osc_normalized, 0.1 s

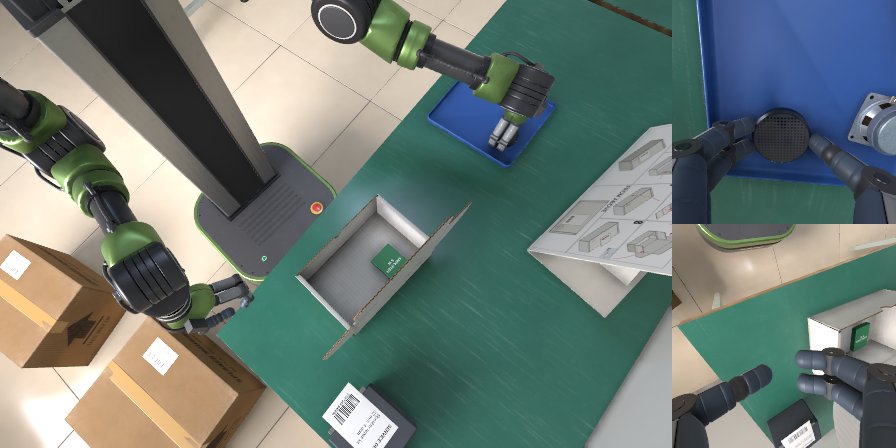R 429 -204 126, 21 40 -89, 8 91 42, 20, tips 0 -19 129, 12 18 131, -12 18 130. L 545 490 20, 0 0 -100, -10 99 0, 51, tips 0 33 145, 12 -36 146, -12 -35 146. Base. Camera 677 -83 846, -30 16 -94, 70 71 -11

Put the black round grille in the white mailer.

[0.000, 0.000, 0.000, 0.000, 0.000, 0.000, 0.68, 0.000, 0.000, 0.000, 0.000, 0.000, 0.000, 0.000, 0.000, 0.000, 0.004, 0.004, 0.030, 0.000, 0.000, 0.000, 0.42, 0.000, 0.000, 0.000, 0.000, 0.000, 0.000, 0.000, 0.000, 0.000, 0.000, 0.000, 0.000]
